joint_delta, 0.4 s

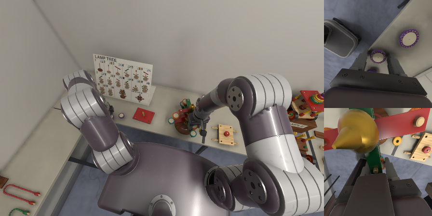R joints -21 2 58 99 0 21 -5, 330 -81 170, 0 0 -100, 44 -90 0, 39. L joints 47 45 53 63 1 19 -107, 323 471 15, 0 -1 -100, 86 51 0, 56. Torso joints 804. Base. Camera 7 19 863, 49 13 -86, 25 -97 0

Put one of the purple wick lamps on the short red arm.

R500500500500500501500490 L499498501502487498513475 B500500500
